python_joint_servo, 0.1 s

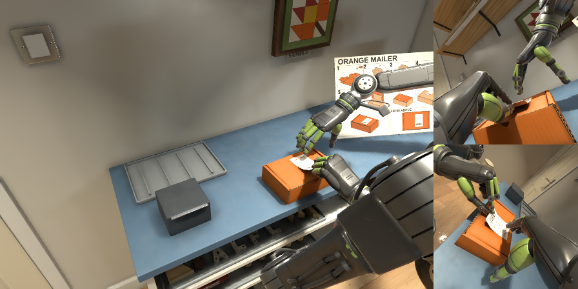R joints 81 42 -99 93 122 -41 -62, 468 -66 85, 6 18 -98, -3 98 18, 96, tips 15 -12 123, 21 106 124, 4 107 126, -13 107 122, -28 104 102. L joints 21 16 -85 109 -75 -95 92, 398 5 89, 87 5 -49, -48 -18 -86, 0, tips 16 -34 124, 18 -44 123, 6 -45 63, -10 -43 56, -22 -42 51. Torso joints 382. Base. Camera -57 514 620, 75 -33 -58, -42 -91 -4
right.servo_j([1.415, 0.729, -1.735, 1.626, 2.129, -0.708, -1.090])
right.gripper.move(0.096)
right.move_thumb(0.015, -0.012, 0.123)
right.move_index(0.021, 0.106, 0.124)
right.move_middle(0.004, 0.107, 0.126)
right.move_ring(-0.013, 0.107, 0.122)
right.move_little(-0.028, 0.104, 0.102)
left.servo_j([0.364, 0.272, -1.486, 1.894, -1.316, -1.651, 1.614])
left.gripper.move(0.000)
left.move_thumb(0.016, -0.034, 0.124)
left.move_index(0.018, -0.044, 0.123)
left.move_middle(0.006, -0.045, 0.063)
left.move_ring(-0.010, -0.043, 0.056)
left.move_little(-0.022, -0.042, 0.051)
torso.move(0.382)
base.move(0.000, 0.000, 0.000)

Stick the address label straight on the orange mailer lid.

right.servo_j([1.384, 0.707, -1.737, 1.608, 2.112, -0.684, -1.097])
right.move_index(0.021, 0.106, 0.125)
right.move_middle(0.004, 0.106, 0.125)
left.servo_j([0.365, 0.273, -1.485, 1.893, -1.315, -1.650, 1.615])
left.move_thumb(0.019, -0.043, 0.121)
left.move_index(0.020, -0.035, 0.119)
left.move_ring(-0.010, -0.042, 0.056)
left.move_little(-0.021, -0.041, 0.052)
